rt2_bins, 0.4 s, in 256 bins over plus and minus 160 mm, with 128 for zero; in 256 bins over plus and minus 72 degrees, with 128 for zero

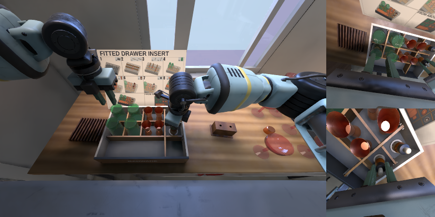R 426 -50 87, 6 0 -100, 90 -44 5, 25. L 458 199 199, 1 -1 -100, 0 -100 1, 30. Base. Head 0 52. Camera 192 0 495, 62 0 -79, 0 -100 0

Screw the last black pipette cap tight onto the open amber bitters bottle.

0 128 128 126 128 133 138 252 128 128 128 128 128 128 186 128 128 128 128 128
